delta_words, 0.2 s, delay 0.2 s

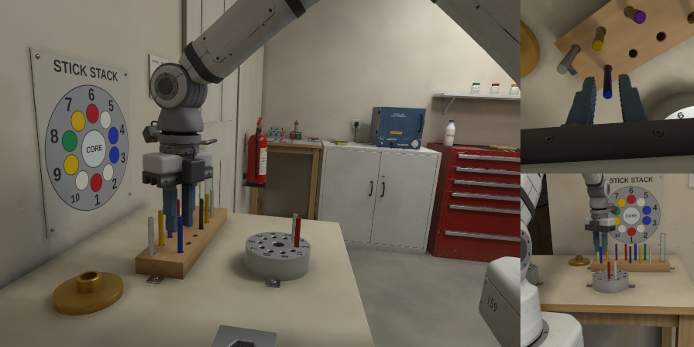R -130 197 520, 0 100 0, 59 0 81, 24. Camera 283, 1 20 98, 100 -5 0

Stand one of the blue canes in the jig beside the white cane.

R right 1 down 1 tipaway 0 close 24
